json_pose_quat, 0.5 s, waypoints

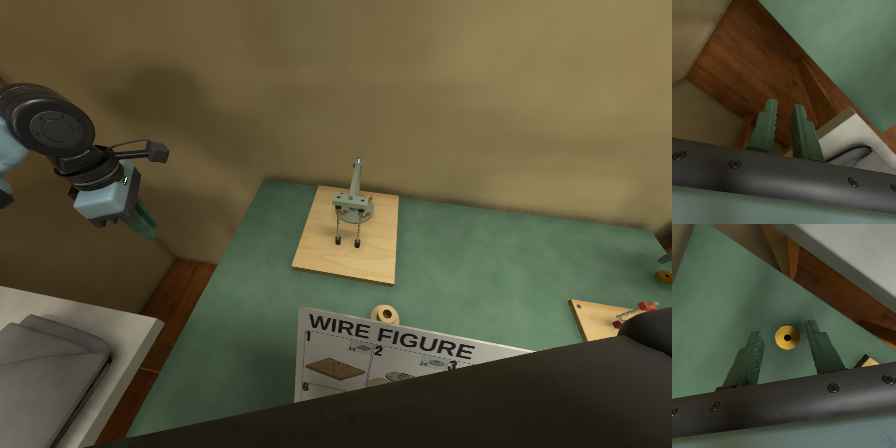R 330 -815 34, 11 -24 -97, -91 -42 0, 46. L 538 281 162, -1 0 -100, -99 -17 1, 17. Base. Head -10 52. Camera 202 -13 530, 61 -11 -79, -17 -98 0
{"right": {"position": [0.330, -0.815, 0.034], "rotation": [0.070, 0.835, -0.535, 0.110], "gripper": 0.046}, "left": {"position": [0.538, 0.281, 0.162], "rotation": [0.003, 0.764, -0.645, -0.006], "gripper": 0.017}, "base": [0.000, 0.000, 0.000], "head": [-0.174, 0.907]}

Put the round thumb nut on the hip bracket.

{"right": {"position": [0.330, -0.814, 0.026], "rotation": [0.070, 0.834, -0.535, 0.111]}}
